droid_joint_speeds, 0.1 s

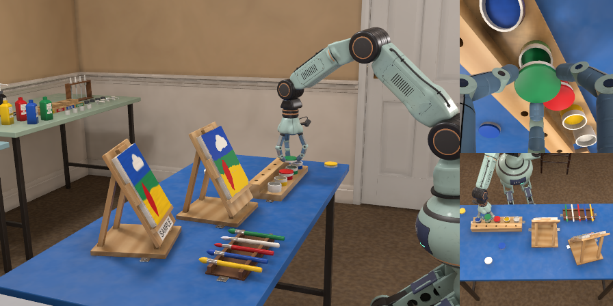R joints 34 31 84 7 56 -142, 447 -312 88, 0 0 -100, -26 97 0, 47, tips 0 -30 146, 28 16 146, -28 16 146. Torso joints 177. Base. Camera 427 1634 608, 12 -96 -25, -99 -12 -1

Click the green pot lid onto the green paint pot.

[-0.24, 0.19, -0.12, -0.75, 0.03, 0.65, 0.77, 0.000, 0.000, 0.000, 0.000, 0.000, 0.000, 0.000, 0.000, 0.000, 0.000, 0.000, 0.000, 0.00]
